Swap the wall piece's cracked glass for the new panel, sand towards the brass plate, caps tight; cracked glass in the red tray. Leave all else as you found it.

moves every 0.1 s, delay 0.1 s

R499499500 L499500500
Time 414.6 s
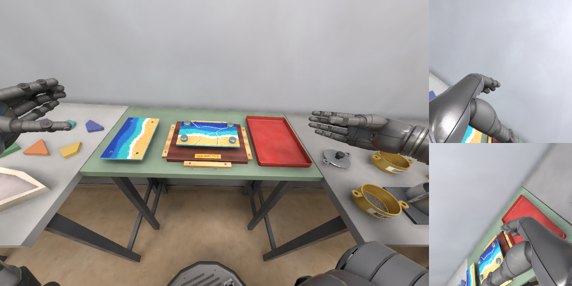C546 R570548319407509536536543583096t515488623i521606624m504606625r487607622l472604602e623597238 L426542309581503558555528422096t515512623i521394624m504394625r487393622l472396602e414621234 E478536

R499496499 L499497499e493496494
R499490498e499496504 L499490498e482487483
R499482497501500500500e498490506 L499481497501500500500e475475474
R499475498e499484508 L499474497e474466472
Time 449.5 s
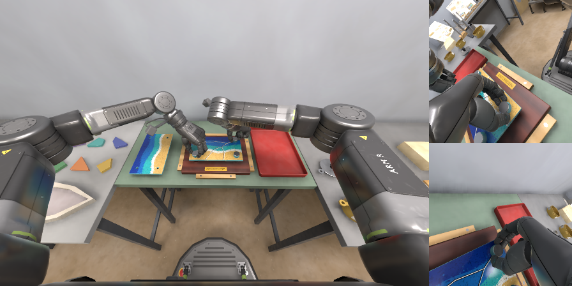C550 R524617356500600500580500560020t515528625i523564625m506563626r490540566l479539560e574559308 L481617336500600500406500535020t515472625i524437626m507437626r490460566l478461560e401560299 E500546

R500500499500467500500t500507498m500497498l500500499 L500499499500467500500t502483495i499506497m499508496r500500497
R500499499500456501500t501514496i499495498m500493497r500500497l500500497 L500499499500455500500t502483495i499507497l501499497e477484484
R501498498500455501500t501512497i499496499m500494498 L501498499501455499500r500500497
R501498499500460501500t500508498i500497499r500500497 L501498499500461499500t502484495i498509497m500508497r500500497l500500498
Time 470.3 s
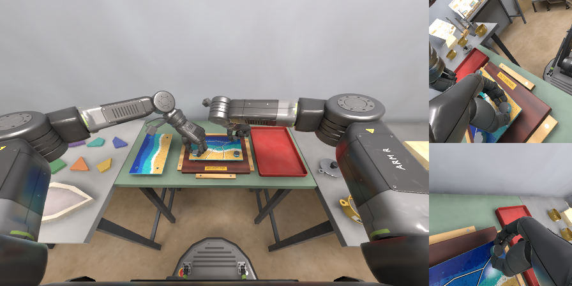C550 R524616357500600500577500564019t516528624i524562625m506562625r490540566l479539559e574553308 L481616336500600500405500530019t514472625i524438626m506438626r490460566l478461560e401557299 E500546

R500498499500459501500t500511498i499494499m500495499r500500497 L500499499501459500500t503485496m500505498l501499497e479478485
R501498499501456501500t500510498m500495498r500500497l501501498 L501499499500456500500i498509497r500500497
R501498499501461500500i499494498l500500498 L501499499500460500500t503486496m500506497r500500497l500500498e492471492
R500499499500465500500i499493498r500500497l500500498 L501499499500465500500t504484495i498511497m500507497l500500498
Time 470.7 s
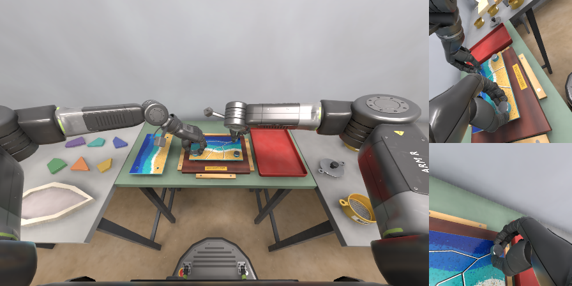C550 R524616357500600500535500594018t515530624i524562626m506562625r490540562l479540556e586552305 L481616337499600500402499479017t514470624i524438626m506438625r490460562l479460556e394550294 E500546

R500499499500466500500r500500497l500500498e525496488 L501499498500467500500t504481495i498511497r500500497l500500498e500484496
R500498499500466501500 L501499498500466500500t504481494l500499498
R500498499500466501500r500501497l500501498 L501499498500465499500m499507497r500499497l500499498e501504501
R500499499500465501500 L501499499500463499500i498510496l500499498
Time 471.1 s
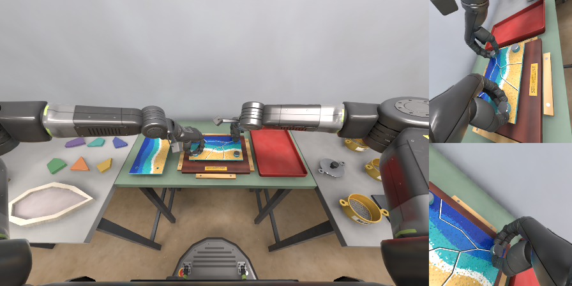C550 R524616357501600500489500599018t515529624i524562626m506562625r490540559l479540554e595550300 L480616336499600500422499438017t513470624i524439626m507438625r490460559l479460554e393543292 E500546

R500499499500464501500e514494491 L501499499500463500500
R500499498500462501500r499501499l500501498 L501499499501462500500t505482494r500499498l500499498
R500498499500462501500t501511497 L501499499501462500500
R500498499501463501500r499501499 L501498499500462500500e525504517
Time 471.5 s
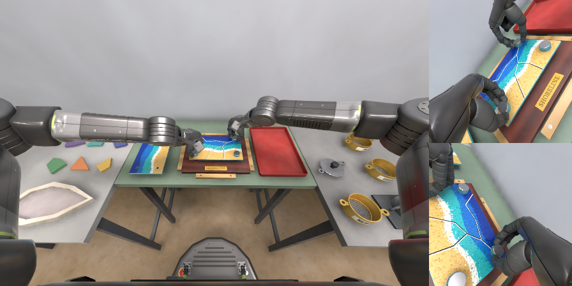C550 R524616357500600499443501582018t515529624i524562626m506562625r490541557l478541552e602548296 L480616336500600500460500408017t513470624i524439626m506439625r490459557l478458552e395546295 E500546

R500498499501464501500t502513497i498493498m500494498r500502499 L501499499500463500500t506481494r499498499
R500498499501464500500t502516495i498492497m500493497e497524502 L501499500500464501500
R499498499500460500500t501511497i499494498m500495498e491538505 L501499500500460501500
R500499499500456500500t501512496i499493497 L501499500500456501500
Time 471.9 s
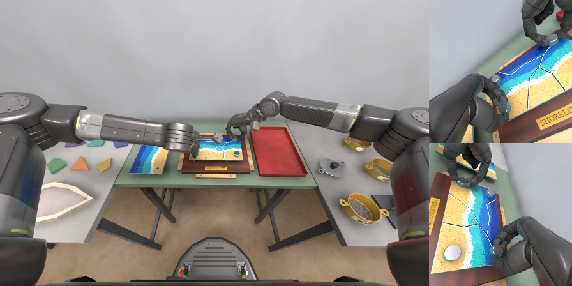C550 R524616357501600500411501546017t516529624i524562626m506562625r490543556l478542551e602554296 L480616337500600500509500400017t514470624i524439626m506439625r490457556l478458551e405548301 E500546

R500499499500451501500t500511497i499493498 L501499500500451500500e542510518
R500498499500447500500t501513496 L501499499499447500500e546501516
R500499499500445500500t501514496i498491497m500494498 L501499499499445500500e550484513
R500499499500443500500t501515496m500493498 L501499499500443501500e549474509
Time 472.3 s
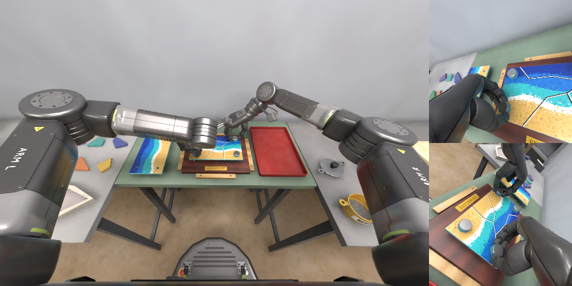C550 R524616357500600500402500481017t516530624i524562626m506562625r490543556l478542551e592564301 L480616336501600500568500427017t514470624i524439626m506439625r490457556l478458551e420550307 E500546

R500498498500452501500 L501498499500452501500
R500498498500472500500 L501498500500472501500e521496503
hold
Rt500513496i499493498m500496498
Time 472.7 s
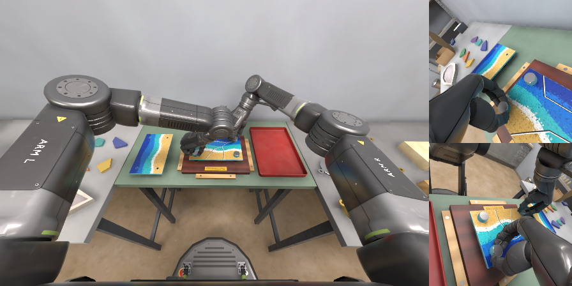C550 R523616357499600499425499434017t516529624i523562625m506561625r490543556l478542551e573563308 L481616336500600501596500471017t513470624i524439626m506438625r490457556l478458551e434544310 E500546

Rt500511497i499494498 L501498499499499500500
Rt500513496i499493498
Rt501515496i499492498m500494498
Rt500511497i499494498m500496498 L500499499500500500500
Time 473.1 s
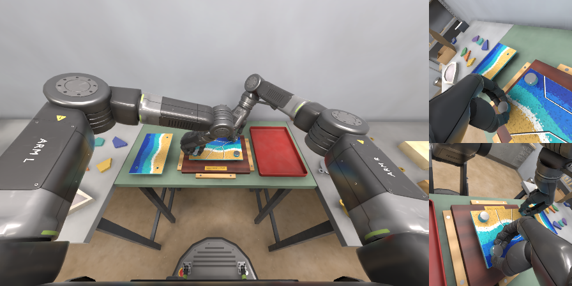C550 R523616357500600499425499434018t515529624i524562625m506562625r490543556l478542551e573563308 L481616336500600501596500472017t514470624i524439626m506438625r490457556l478458551e434543310 E500546

hold
hold
hold
R500498499500502500500t501509498i499495499m500496499 L500499500499501500500t506483495m500506498
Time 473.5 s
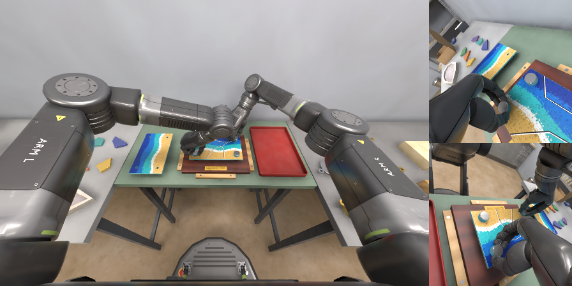C550 R523616357500600499425500434018t515529624i524562625m506562625r490543556l478542551e573563308 L480616336500600501596500471017t514470624i524439626m506438625r490457556l478458551e434543310 E500546

R500498499501504500500t500504499i500498499m500498499 L501498500499504500500t503492498i499504499m500503499
R500498499501511500500t500499500i500500499m500501500 L501498500499511500500t500501500i500499500m500499500
R500499499500519500500t500499500i500501500 L501498500499519500500i500499500
R501499500500534500500t500499500i500502500m500502500 L500499500499534500500t500502500i500499500m500498500
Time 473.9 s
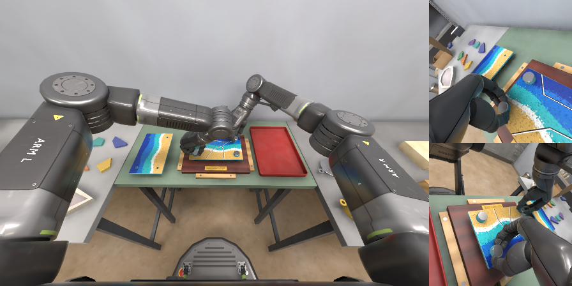C550 R524616357500600500419500442020t515528624i524563625m506563625r490543556l478542551e576563307 L481616336500600501593500462019t514471624i524437626m505437625r490457556l478458551e433543310 E500546

R500499500500547500500t500498500i500502500m500502500e549501481 L500499499499547501500t500502500i500498500m500499500e473486492
R501498499500554500500t500496500i500504500m500504500 L500499498500554501500t500504500i500496500m500497500
R500498498500554501500i499506500m500505500r500498504l500499504e545489478 L500498498500553500500t500505500i500493500m500494500r500502504l501502502e461487487
R499498498501549501500r500499503l500499503e534481483 L499499498500549500500t501503500m501495500r500501504l500501503
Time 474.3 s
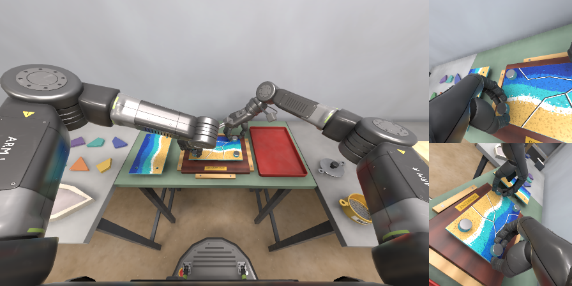C550 R524616357501600499400501500026t514525624i524567625m506566625r490543556l478542551e592564301 L481616337499600500553501415025t514475624i524434626m505434625r490457556l478458551e423539307 E500546

R498498499501544501500i500502500r500498507l501498506 L498499499500544500500t501501500r500502507l501502506
R499499499500541500500r500499504l500499503 L498500499500541500500i500499500l500501504e466497484
R500499499500540500500r500500504 L499499499500539499500r500500504
R499499499500538500500r500500502l500500502e501479499 L499498499500537499500r500500502l500500502
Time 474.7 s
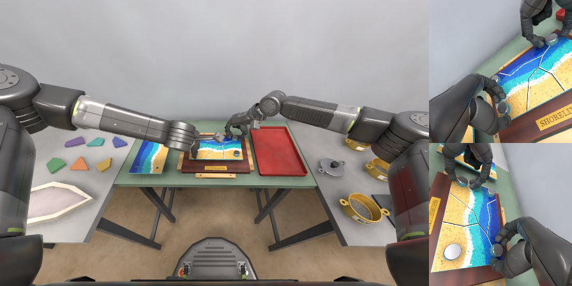C550 R524616357501600499418501557031t514524624i524570625m506569625r490541562l478539556e602556296 L481616337499600500495500400032t515477624i524430626m506430625r490459563l478460557e409536301 E500546

R500499498500537500500r500500502 L499499499500536500500r500500502
R500499499500540500500r500500502 L499499499499539500500e482492486
R500499500500543500500r500500502l501500502 L499500499499542500500r500500502l501500501
R499498500501541500500r500499501 L500499499499540499500e501474492
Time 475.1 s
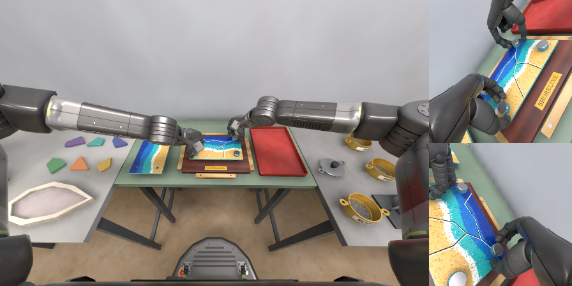C550 R524616357500600499457501590031t514523624i524570625m506569625r490541565l478539558e602550296 L481616336499600500446499416032t515477624i524430626m506430625r490459565l478460558e400534296 E500546

R499498500501534500500r500499501 L500498500500533499500l500500501
R500499499501528500500 L500497502501526499500e503492499
R500500499500525500500 L500499501501524500500e490519500
R500499499500525499500e480498510 L500500499500524500500e483537500
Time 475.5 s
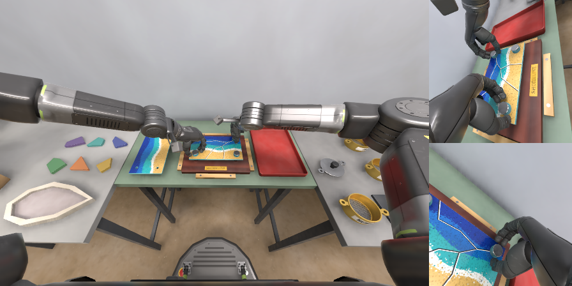C550 R524616357499600500501500600031t514523624i524570625m506569625r490540566l479539559e596550300 L481616337499600500416500446032t515477624i524430626m506430625r490459566l478461559e400527294 E500546

R499499499499529499500e487497507 L500499499500529500500e483550501
R499498499500534499500 L500498499500535500500e487557502
R499499499500539499500 L499499499500540500500e500553507
R500500499500545499500 L499500499500546500500
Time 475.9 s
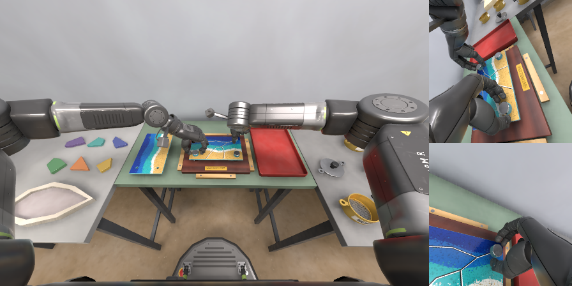C550 R524615357500600500541500591031t514523624i524570625m506569625r490540566l479539559e588550304 L481615337499600500401499485032t515477624i524430626m506430625r490459566l478460559e395544294 E500546

R501499499500549500500e459507512 L500499499500549500500
R500499498500536500500 L502499498500536499500
L502498498500518500500
hold
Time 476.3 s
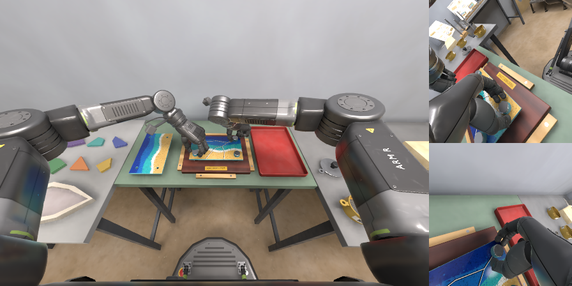C550 R524616356500600500582500557031t514523624i524570625m506569625r490540566l479539559e574553308 L481616336501600500407500537032t515477624i524430626m506430625r490459566l478460559e401556299 E500546

L501499498
R501499499
hold
Rt501502500i500498500m500498500 Lt500497500i500504500m500502500
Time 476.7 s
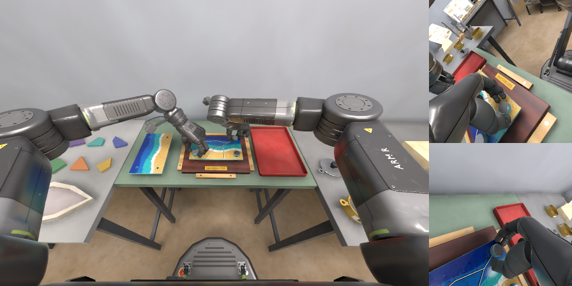C550 R524615357500600500582500557031t514523624i524570625m506569625r490540566l479539559e573553309 L481616336500600500408500539032t515477624i524430626m506430625r490459566l478460559e402556300 E500546

Rt501505500i500495500m500495500 Lt500495500i500507500m500505500
L500499499500499500500t500495500m500505500
Rt500504500i500495500m500495500 Lt500495500i500507500m500505500
Rt500503500i500495500m500495500 Lt500495500i500507500m500505500
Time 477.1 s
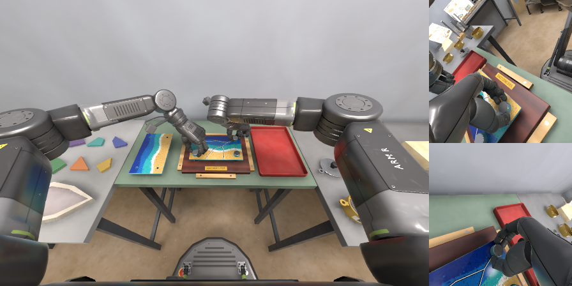C550 R524616357500600500582500557023t515528624i524565625m506565625r490540566l479539559e573553309 L481616336500600500408500538022t515472624i524436626m506435625r490459566l478460559e402556299 E500546

R501499500499499500500t500503500i500495500m500495500 L501499499500499500500t501500500i499502499m500505500
R501499500499497500500t500501499i499499499m500499499 L501499499500497500500t501499500i499504499m500501500
R500499499500491500500t500508498i499497499m500497498r500500498l500500499 L500499499500491500500t501492498i499506498m500502499r500500499
R500499499501482500500t501515496i499495498m500494497r500500497l500500497 L500499499500483500500t501484495i499509497m500504497r500500497l501500498
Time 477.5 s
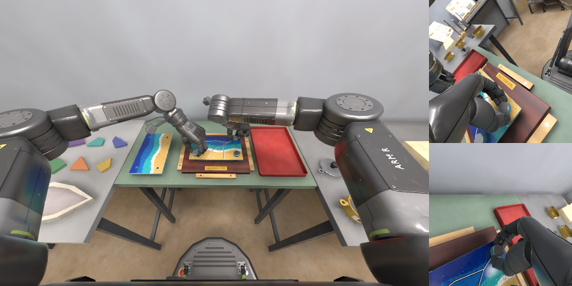C550 R524616357500600499580500559020t515527624i524563625m506563625r490540566l479539559e573553308 L481616336500600500406500535020t515473625i524438626m506437626r490459566l478460559e402556299 E500546

R500499499500470500500t501517495i499493498m500493497 L500499500500470500500t502480494i498511497m499507497e482489488
R501499499500459501500t501517495i499492498m499492497r500500497 L501499500501459500500m499507497r500500497l501499497e481475486
R501498499500457501500r500500497l501501498 L501498499501456500500m499507497r500500497
R501498499500461501500l501501498 L501498499500460500500i497512496l501500498
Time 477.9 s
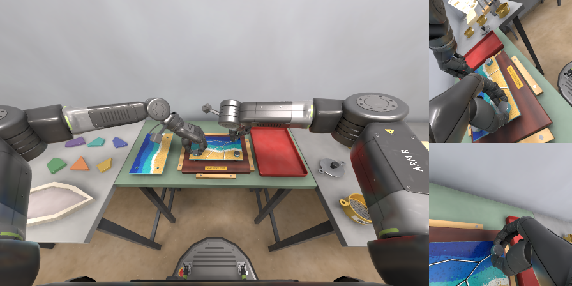C550 R524616357500600499548500588017t516530624i524562625m506562625r490540562l479539557e582552306 L481616337499600500400499493017t514470624i525438626m506438625r490459563l479460557e396552296 E500546

R501499500500465500500m500492497r500500497l501501498e528496488 L501498499500465499500t504483495r500500497l500500498
R501499500501467501500l500500498 L501499499500467499500
R501498499501467501500r500501497l500500498e515500492 L501499499500467500500r500499497l500500498e498498498
R501498499500466501500 L501499499500466500500e497518500
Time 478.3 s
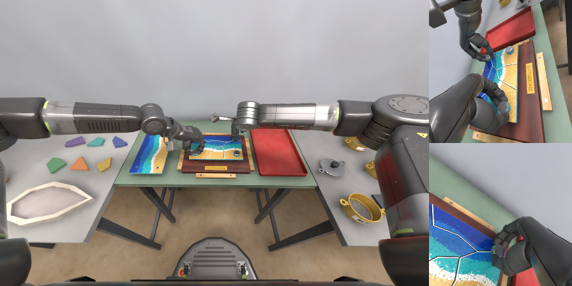C550 R524615357500600500503500600017t516530624i524562625m506562625r490540559l479540554e593550301 L481616336500600500414500448017t514470624i524439626m505439625r490459560l479460554e394541293 E500546

R501499500500465501500t500516495r500501498l500501498 L501499499500465500500r500499497l500499498e497528502
R501499499500465501500e517495489 L500498499501463500500
R501499499500464501500 L501498500501462500500
R501498499500463501500r499501499l500501499 L501498500501462500500r500499499l500499498
